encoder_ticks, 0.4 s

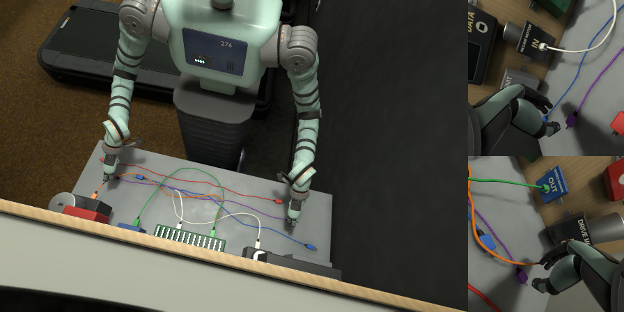R joints -1 27 -14 115 25 -87 38, 399 -314 71, 3 -33 -94, 100 7 0, 25, tips 13 20 104, 20 58 105, 5 58 105. L joints -4 27 2 111 33 -81 20, 402 396 77, 3 33 -94, -100 8 0, 25, tips 13 -21 105, 20 -59 106, 5 -58 106. Torso joints 406. Base. Camera 625 134 960, -42 -1 -91, -21 97 9
2035,2360,1892,3352,2328,1058,2486,25,13,20,104,20,58,105,5,58,105,2008,2354,2068,3306,2421,1130,2275,25,13,-21,105,20,-59,106,5,-58,106,406,0,0,2048

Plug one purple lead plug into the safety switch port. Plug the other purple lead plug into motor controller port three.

2037,2343,1901,3309,2304,1081,2510,26,13,20,105,20,59,105,5,59,105,2013,2341,2072,3248,2390,1178,2285,25,13,-20,105,20,-59,106,6,-58,106,406,0,0,2048
